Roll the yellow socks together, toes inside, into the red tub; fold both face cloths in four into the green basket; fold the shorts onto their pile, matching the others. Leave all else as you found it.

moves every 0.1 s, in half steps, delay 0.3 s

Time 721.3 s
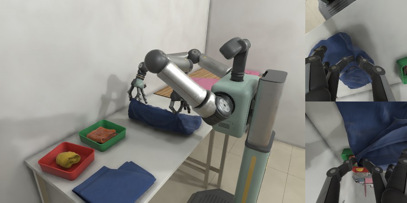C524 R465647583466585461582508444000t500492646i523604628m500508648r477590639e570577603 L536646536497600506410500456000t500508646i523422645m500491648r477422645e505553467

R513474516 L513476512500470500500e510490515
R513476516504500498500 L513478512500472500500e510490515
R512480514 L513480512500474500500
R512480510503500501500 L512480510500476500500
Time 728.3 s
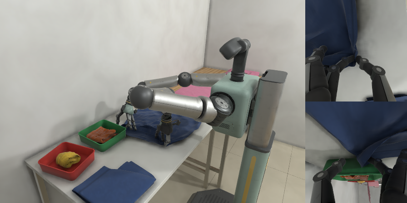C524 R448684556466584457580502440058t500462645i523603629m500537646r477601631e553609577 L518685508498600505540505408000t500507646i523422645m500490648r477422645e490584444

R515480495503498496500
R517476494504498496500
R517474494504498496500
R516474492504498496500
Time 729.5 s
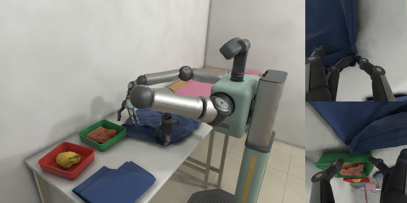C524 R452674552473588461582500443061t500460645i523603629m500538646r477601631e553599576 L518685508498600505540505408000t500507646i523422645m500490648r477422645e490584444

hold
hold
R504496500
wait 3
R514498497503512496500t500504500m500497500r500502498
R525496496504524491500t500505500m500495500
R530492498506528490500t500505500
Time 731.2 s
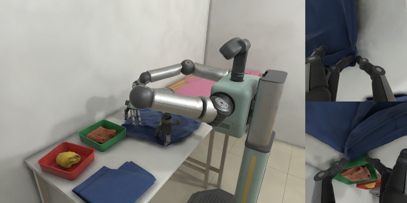C524 R462672551474594480553497415039t500469644i523602630m500526645r477599633e556589580 L518685508498600505540505408000t500507646i523422645m500490648r477422645e490584444

R531504500498534487500
R533504499500534487500
R532504497499534485500i500503497
R532502497497534486500m500501500
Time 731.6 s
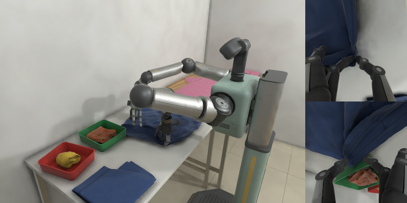C524 R467672551478596485532493406039t500470645i523601631m500527646r477602630e557587580 L518685508498600505540505408000t500507646i523422645m500490648r477422645e490583444

R533504499498536487500i500503498
R527506500495534491500i500504497
R524510499494532492500i500503498
R524512499494530492500i500501499
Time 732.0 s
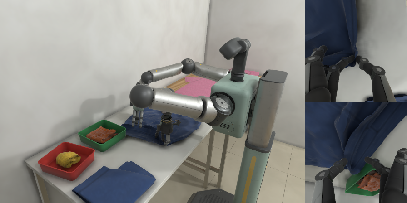C524 R474673551485598489505490401043t500469645i523600631m500529647r477603629e556588579 L518685508498600505540505408000t500507646i523422645m500490648r477422645e490583444

R523510497493530495500
R521510498493530495500
R521510498493530495500
R521510498493530495500
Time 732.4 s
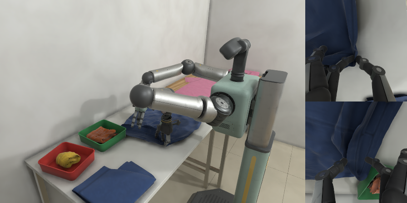C524 R479675550489599489479487403044t500469645i523603629m500530647r477603629e557590583 L518685508498600505540505408000t500507646i523422645m500490648r477422645e490583444

R523514497493528495500
R519522497496524496500
R513532498499520498500
R508530498
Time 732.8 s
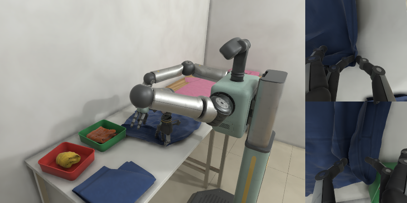C524 R484678550491599486454483413044t500469645i523603629m500530647r477603629e558595590 L518685508498600505540505408000t500507646i523422645m500490648r477422645e490583444

R504522500
R503510501
hold
hold
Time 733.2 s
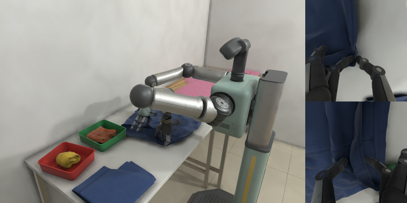C524 R486684549491599486444483419044t500469645i523603629m500530647r477603629e558599591 L518685508498600505540505408000t500507646i523422645m500490648r477422645e490583444

R502502499t500504500m500497500
R502504499t500505500m500495500
R501504497t500505500
Rt500505500m500495500
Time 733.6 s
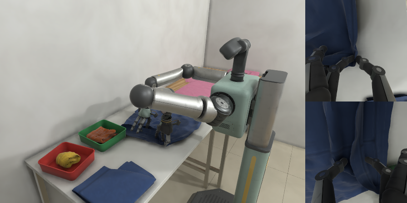C524 R486686549490599486444483419044t500469645i523603629m500530647r477603629e558599591 L518685508498600505540505408000t500507646i523422645m500490648r477422645e490583444

R501498497t500505500m500495500
R501498497t500505500m500495500
R500498496t500505500m500495500
R500500496t500505500m500495500
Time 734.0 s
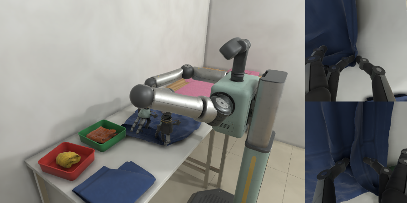C524 R485687549490599486445483419033t500474645i523603629m500524647r477603629e558600590 L518685508498600505540505408000t500507646i523422645m500490648r477422645e490583444

R501500497t500505500m500495500
R501498497t500505500m500495500
R500498496t500505500m500495500
Rt500505500m500495500
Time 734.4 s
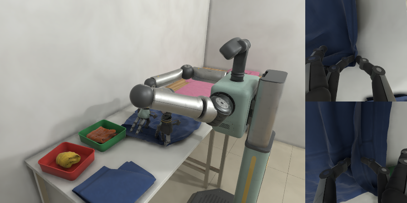C524 R485687548490599486444483419022t500479645i523603629m500519647r477603629e557600589 L518685508498600505540505408000t500507646i523422645m500490648r477422645e490583444

R501500497t500505500m500495500
R501500497t500505500m500495500
Rt500505500m500495500
Rt500505500m500495500
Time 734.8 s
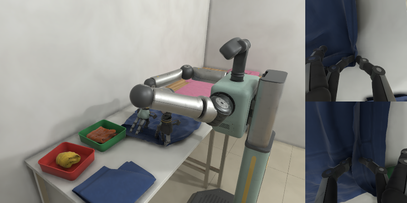C524 R484687547490599486445483419011t500484645i523603629m500513647r477603629e557600588 L518685508498600505540505408000t500507646i523422645m500490648r477422645e490583444

Rt500506500m500495500
Rt500506500m500494500
Rt500506499m500494499
Rt500507499m500492499
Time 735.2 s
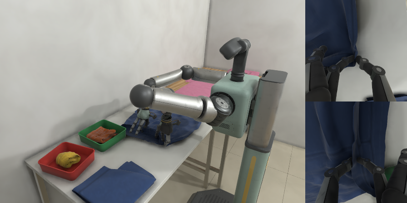C524 R484687546490599486445483419002t500489645i523603629m500508647r477603629e557600588 L518685508498600505540505408000t500507646i523422645m500490648r477422645e490583444

Rt500508497i500499501m500489496r500499501
Rt500517491i500496504m500475486r500496503
Rt500527485i500494505m500463475r500494505
Rt500529482i500493505m500460471r500494505
Rt500529483i500492506r500494505
Ri500495504m500460472r500494505
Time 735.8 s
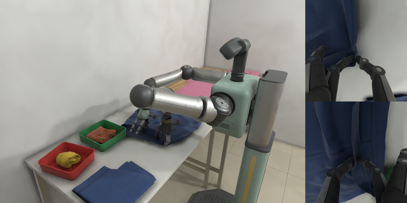C524 R484687546490599486445483419000t500491646i523600632m500508648r477600631e557600588 L518685508498600505540505408000t500507646i523422645m500490648r477422645e490583444

Ri500497502r500493505
R500498500r500493504
Rr500493504
Ri500498501r500493504
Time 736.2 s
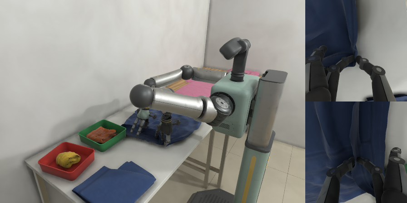C524 R484687547490599486445483419000t500491646i523589640m500508648r477594636e557600588 L518685508498600505540505408000t500507646i523422645m500490648r477422645e490583444

Ri500497502r500493504
Ri500497502r500493504
R501496497i500497502r500493503
R497492490i500499500
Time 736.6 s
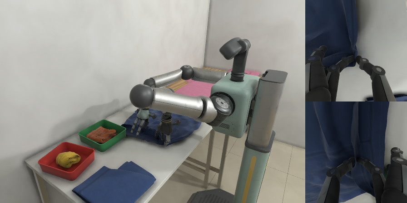C524 R484687546490599486445483419000t500491646i523588641m500508648r477584642e556600587 L518685508498600505540505408000t500507646i523422645m500490648r477422645e490583444

R495490485
R493488486
R493490486i500497502
R492496484i500495502
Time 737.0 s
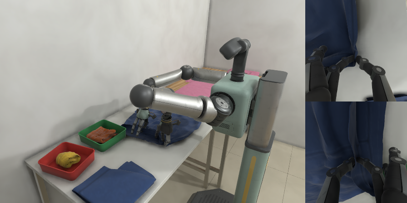C524 R483686545490599486445483419000t500491646i523585642m500508648r477578645e556600585 L518685508498600505540505408000t500507646i523422645m500490648r477422645e490583444

R492500484
R492500484i500498501
R492498484i500497501
R491498482
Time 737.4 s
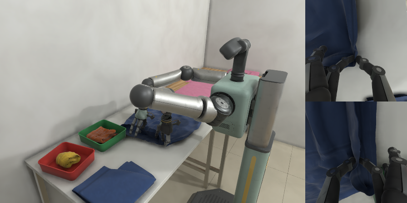C524 R480685541491599486445483418000t500491646i523581644m500508648r477577645e554600580 L518685508498600505540505408000t500507646i523422645m500490648r477422645e490583444

R491500482
R492500484
R495498489
R500498496
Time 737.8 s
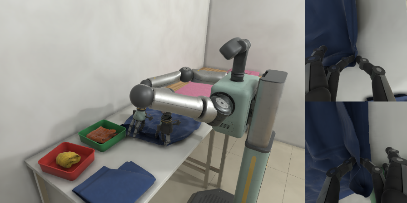C524 R478685538491599486445483419000t500491646i523578645m500508648r477577645e553600575 L518685508498600505540505408000t500507646i523422645m500490648r477422645e490583444

hold
hold
hold
hold
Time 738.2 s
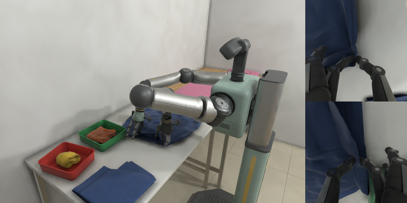C524 R476685536491599486445483419000t500491646i523578645m500508648r477577645e552601571 L518685508498600505540505408000t500507646i523422645m500490648r477422645e490583444

hold
R500500496e498496487
R497500490e497494481
R497498490e498488483
R500498496e500484491
Re500490496
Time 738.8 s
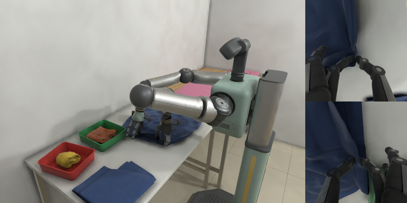C524 R476686536490599486444483419000t500491646i523578645m500508648r477577645e552600570 L518685508498600505540505408000t500507646i523422645m500490648r477422645e490583444

hold
hold
R502500499495500503500t500528483
R501500497492502506500t500519489i500506497m500471482r500507497
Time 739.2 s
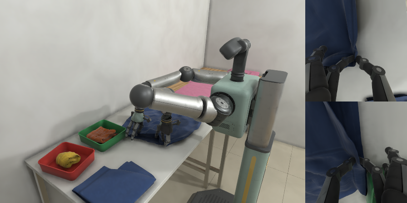C524 R475686534490599486445483419000t500491646i523578645m500508648r477577645e552597568 L518685508498600505540505408000t500507646i523422645m500490648r477422645e490583444

R502500499492502506500t500501496i500514492m500494494r500516491
R501498497492500506500t500488498i500519489m500512498r500520488
R500498496490500507500t500486499i500515490m500515499r500517489
R500498496490500507500t500484500i500511492m500517500r500512491
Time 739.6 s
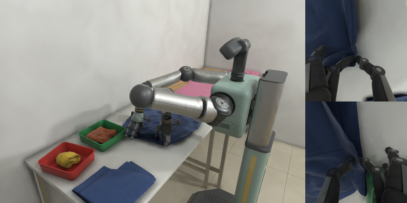C524 R475686534488598482444478420000t500490646i523580644m500507648r477580644e553598574 L518685508498600505540505408000t500507646i523422645m500490648r477422645e490583444

R499496494491500505500t500492501i500508494m500509501
R499494494491500505500t500497500m500502500
R498492492492500506500
R497488495494500505500r500501499
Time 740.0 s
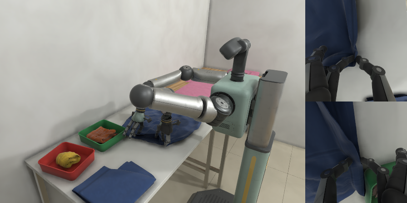C524 R474686533483596476446470421026t500478645i523598633m500521646r477600631e554599579 L518685508498600505540505408000t500507646i523422645m500490648r477422645e490583444

R501476497
R505464502498500501500
R507456505
R508458507
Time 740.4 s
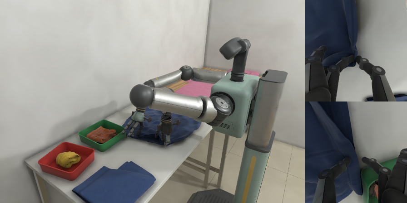C524 R473685531480594471447465423028t500476645i523603629m500522646r477602629e555600582 L518685508498600505540505408000t500507646i523422645m500490648r477422645e490583444

R506476504
R503490501
hold
hold
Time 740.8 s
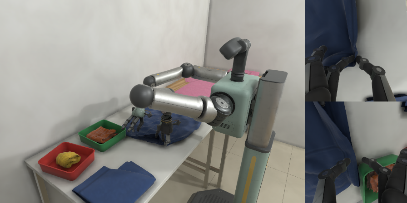C524 R474676532480593471447464423028t500476645i523603629m500522646r477602629e556595585 L518685508498600505540505408000t500507646i523422645m500490648r477422645e490583444

hold
R521494514502494499500
R540490529504488498500
R556486544505482497500e524472548
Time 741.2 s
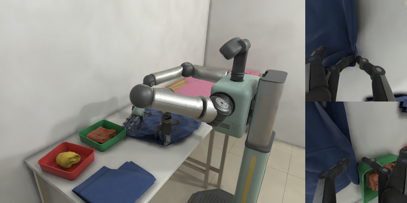C524 R474675532480593471447464423028t500476645i523603629m500522646r477602629e556595584 L518685508498600505540505408000t500507646i523422645m500490648r477422645e490583444

R569484552507478496500
R574482557509476495500
R572484553509476495500
R572488549507474496500
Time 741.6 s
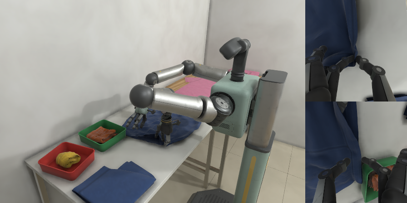C524 R483674539484595472455468417028t500476645i523603629m500522646r477602629e562589595 L518685508498600505540505408000t500507646i523422645m500490648r477422645e490583444

R571492543507472496500
R566496538506470499500
R565500535504468500500
R565502535504468500500e535480534
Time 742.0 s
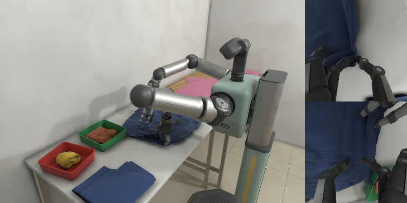C524 R497671549490596475468473409028t500476645i523603629m500522646r477602629e568585604 L518685508498600505540505408000t500507646i523422645m500490648r477422645e490583444

R564500533504470500500
R565500532504468500500
R564500533505468502500
R564500533505470502500
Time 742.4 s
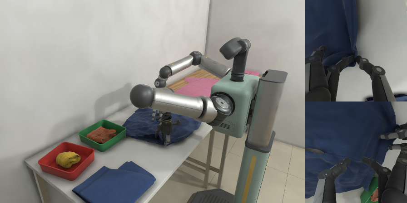C524 R511671557496597477491477403028t500476645i523602629m500522646r477602629e575581613 L518685508498600505540505408000t500507646i523422645m500490648r477422645e490583444

R563502531504470500500
R564502533504468500500
R564500533504470500500
R564500533504470500500e539484520
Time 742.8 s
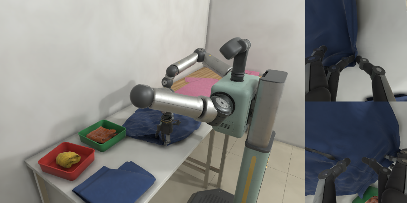C524 R525671564499598480514480403028t500476645i523602629m500522646r477602629e584578620 L518685508498600505540505408000t500507646i523422645m500490648r477422645e490583444

R565502532504468500500e541484519
R565500532504468500500e541488519
R563500531504470500500e541490519
R563500531505470502500
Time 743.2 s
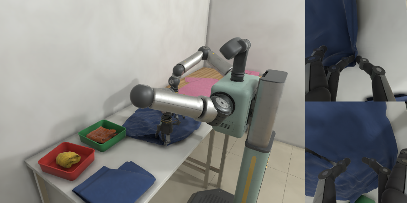C524 R538672571503599483537483409028t500476645i523602629m500522646r477602629e593575625 L518685508498600505540505408000t500507646i523422645m500490648r477422645e490583444

R565502532505470502500
R564502533504468500500
R563502531504470500500
R556500527504472500500
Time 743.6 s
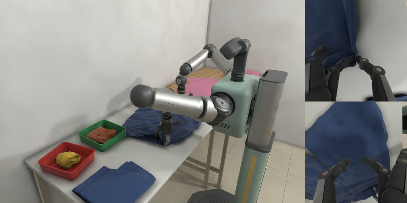C524 R554672579506599488560487421028t500476645i523602629m500522646r477602629e606573631 L518685508498600505540505408000t500507646i523422645m500490648r477422645e490583444

R550500524504474500500e537496511
R541500519504480500500e530494507 L502500499
R530500514503488501500e522496504
R516500505502494499500e508500503
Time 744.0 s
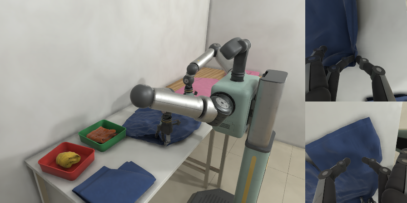C524 R566673585507599492575489435028t500476645i523602629m500522646r477602629e614572634 L518685508498600505540505408000t500507646i523422645m500490648r477422645e490583444

hold
R502498499
R500498500500500500500
R502498499
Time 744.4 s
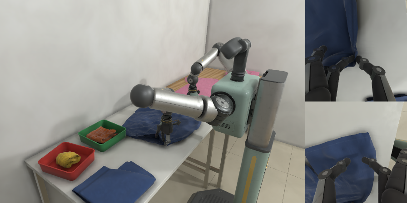C524 R572673589507600495582491443028t500476645i523602629m500522646r477602629e620572635 L518685508498600505540505408000t500507646i523422645m500490648r477422645e490583444

hold
R502500499
Re494496501 L502500499e496500504
Re492492502 Le495496507
Re490492503 Le494492510
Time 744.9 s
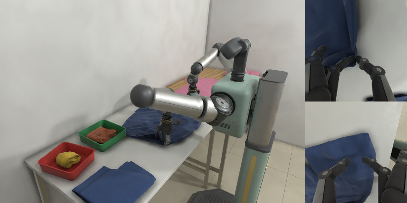C524 R572673589508600495582491443028t500476645i523602629m500522646r477602629e620572635 L518685508498600505540505408000t500507646i523422645m500490648r477422645e490583444

Re487492505 L502502499e492492511
R502500499e485488505 Le492490511
Re484486504 Le490490512
Re482486505 L502500499e491488513
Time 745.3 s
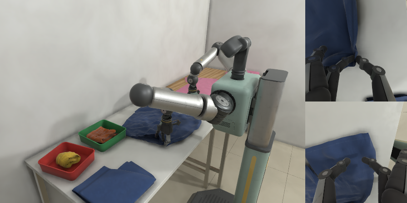C524 R572673589508600495582491443028t500476645i523602629m500522646r477602629e618570636 L518685508498600505540505408000t500507646i523422645m500490648r477422645e489581446

Re482484505 Le491488513
Re482484505 Le493488513
R502500499e482486505 Le493486513
Re482486505 Le493486513
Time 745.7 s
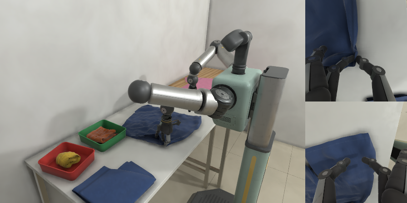C524 R572673589508600495582491443028t500476645i523602629m500522646r477602629e615567637 L518685508498600505540505408000t500507646i523422645m500490648r477422645e488579448

Re483484502 Le494488510
Re486486503 L503500501e496488509
Re487488502 L503498501e496490509
R502498499e487490502 L502498499500500500500e496490506
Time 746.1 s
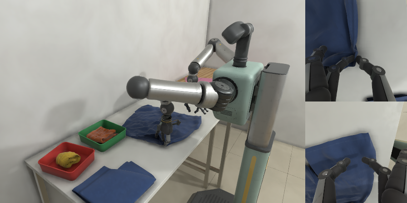C524 R572673589508600495582491443028t500476645i523602629m500522646r477602629e611564638 L518685508498600504540505408000t500507646i523422645m500490648r477422645e486576450

Re487490502 Le496488506
Re489490501 Le498490505
R502498499e494492501 L502498499e497494504
Re496496502 Le499496503
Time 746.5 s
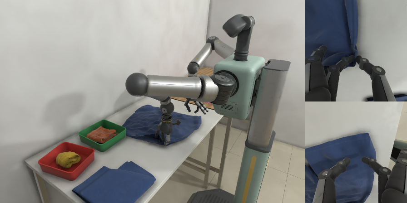C524 R572673589508600495582491443028t500476645i523602629m500522646r477602629e608560638 L518685508498600504540505408000t500507646i523422645m500490648r477422645e485573453

hold
hold
hold
hold
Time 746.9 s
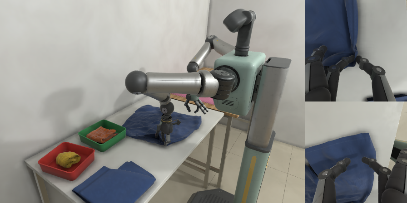C524 R572673589508600495582491443028t500476645i523602629m500522646r477602629e607559638 L518685508498600504540505408000t500507646i523422645m500490648r477422645e485572453

hold
Ri500496504r500490508
Ri500488509r500487510
Rr500487510
Ri500487509r500486509
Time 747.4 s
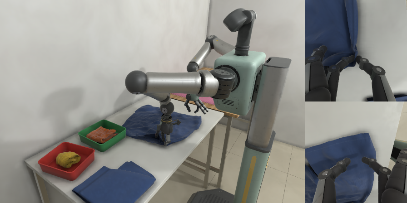C524 R572673589508600495582491443028t500476645i523602629m500522646r477602629e607559638 L518685508498600505540505408000t500507646i523422645m500490648r477422645e485572453

Ri500486508r500486508
Ri500486508r500486507
Ri500485507r500485507
Ri500485506r500485506
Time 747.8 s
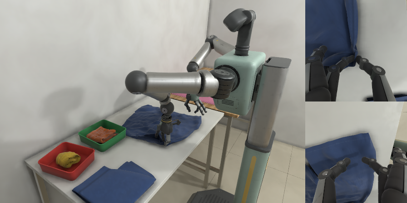C524 R572673589508600495582491443028t500476645i523589639m500522646r477587641e607559638 L518685508498600505540505408000t500507646i523422645m500490648r477422645e485572453

Ri500485506r500485505
Ri500485505r500484504
Ri500484504r500484504
Ri500484503r500484503
